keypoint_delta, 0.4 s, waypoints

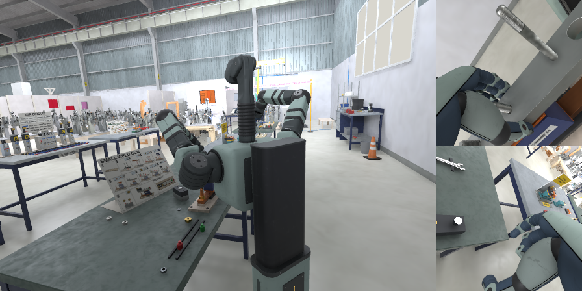R 206 204 1438, 0 100 1, -35 0 94, 41, tips 13 3 98, 13 75 99, 5 37 63, -8 34 55. L -74 370 1176, 0 100 3, -95 -1 32, 40, tips 11 -13 104, 17 -65 105, 3 -66 105, -11 -66 102. Base. Camera 518, -1 19 98, 100 6 0

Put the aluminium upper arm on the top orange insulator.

R478538507499499507502500493t500506494i500495493m500500500r500500500 L500499500511501496489501504t500501500i500500500m500500500r500500500 B500500500
